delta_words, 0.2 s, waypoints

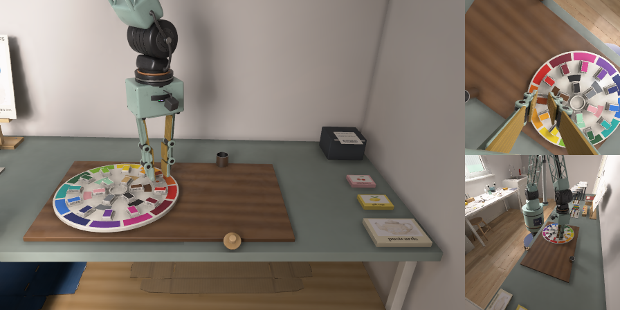R -174 498 895, 0 100 0, -84 0 -54, 29. Base. Camera 566, 2 45 89, 100 -5 0

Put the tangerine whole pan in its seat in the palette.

R right 1 down 6 close 6 B500500500
